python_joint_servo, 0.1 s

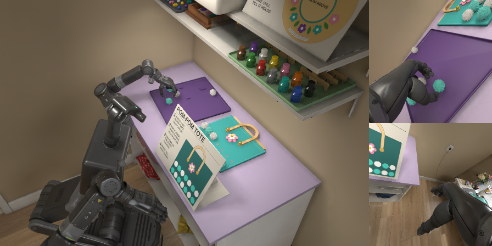R joints 57 111 17 123 118 -94 37, 319 -345 1044, 0 0 -100, 100 0 0, 96, tips 15 -12 123, 21 106 124, 4 106 125, -13 107 122, -28 104 102. L joints 120 125 -73 116 97 -80 -2, 292 562 873, 0 0 -100, -99 -12 0, 45, tips 15 -17 124, 24 -76 125, 6 -77 126, -10 -41 66, -21 -39 59. Torso joints 101. Base. Camera 514 -955 2060, -6 73 -68, 100 6 -3
right.servo_j([1.001, 1.939, 0.295, 2.149, 2.065, -1.640, 0.642])
right.gripper.move(0.096)
right.move_thumb(0.015, -0.012, 0.123)
right.move_index(0.021, 0.106, 0.124)
right.move_middle(0.004, 0.106, 0.125)
right.move_ring(-0.013, 0.107, 0.122)
right.move_little(-0.028, 0.104, 0.102)
left.servo_j([2.087, 2.185, -1.267, 2.021, 1.694, -1.403, -0.030])
left.gripper.move(0.045)
left.move_thumb(0.015, -0.017, 0.124)
left.move_index(0.024, -0.076, 0.125)
left.move_middle(0.006, -0.077, 0.126)
left.move_ring(-0.010, -0.041, 0.066)
left.move_little(-0.021, -0.039, 0.059)
torso.move(0.101)
base.move(0.000, 0.000, 0.000)

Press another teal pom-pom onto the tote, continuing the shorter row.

left.servo_j([2.085, 2.183, -1.269, 2.023, 1.692, -1.401, -0.026])
left.gripper.move(0.044)
